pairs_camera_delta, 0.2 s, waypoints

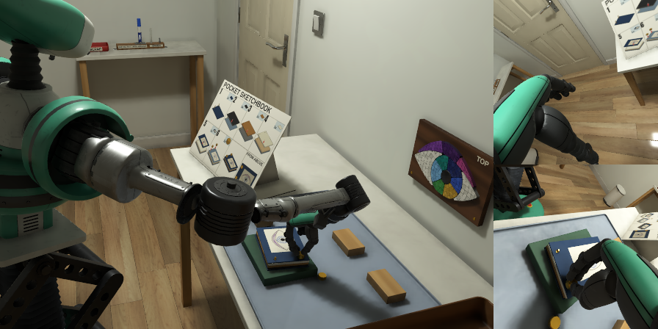R 129 210 1140, -2 89 46, -79 -30 53, 1, tips 9 40 121, 22 52 123, 7 61 124, -10 42 56, -22 41 51. L -566 -355 1507, -3 89 45, -69 31 -65, 96, tips 15 12 123, 21 -106 124, 4 -106 125, -13 -107 122, -28 -104 102. Base. Camera 771, 3 -89 -45

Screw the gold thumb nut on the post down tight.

R: position x=+2 y=+5 z=+3 rotation rx=-0.2 ry=+1.2 rz=+0.9 grip=-1 thumb thumb_x=+9 thumb_y=+20 thumb_z=-8 index index_x=-1 index_y=-5 index_z=-2 middle middle_x=-1 middle_y=-12 middle_z=-5 ring ring_x=+0 ring_y=+0 ring_z=+0 little little_x=+0 little_y=+0 little_z=+0 | L: position x=+3 y=+0 z=+1 rotation rx=-0.1 ry=-0.1 rz=+0.1 | base forward=+0 left=+0 turn_left=+0.0
